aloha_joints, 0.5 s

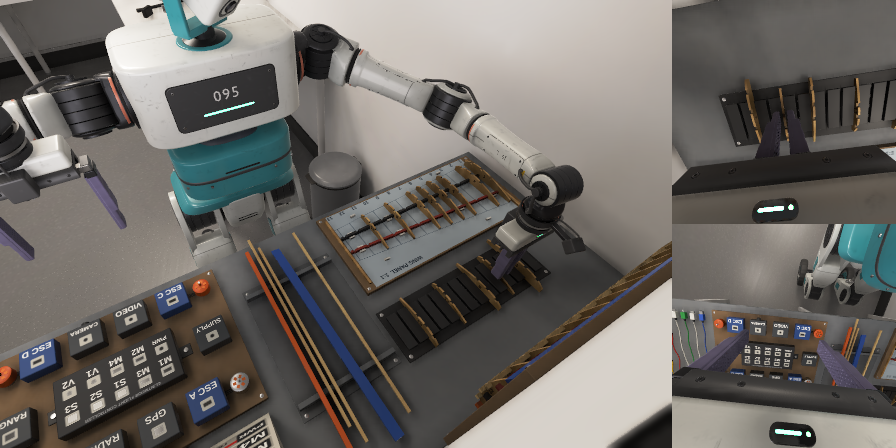R joints 116 78 -77 131 -59 114 -120, 270 -316 1052, 0 0 -100, 0 100 0, 128. L joints 72 43 -60 54 -111 96 9, 580 422 839, 0 0 -100, 4 -100 0, 13. Torso joints 314. Base. Camera 799 -117 1535, -56 30 -77, 47 88 1
[1.252, 0.744, -1.039, 0.944, -1.942, 1.677, 0.157, 0.10, 2.019, 1.370, -1.338, 2.289, -1.023, 1.994, -2.090, 1.00, 0.314, 0.000, 0.000, 0.000]

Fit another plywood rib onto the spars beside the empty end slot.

[1.234, 0.741, -1.042, 0.936, -1.944, 1.652, 0.153, 0.10, 2.019, 1.370, -1.338, 2.289, -1.023, 1.994, -2.090, 1.00, 0.314, 0.000, 0.000, 0.000]
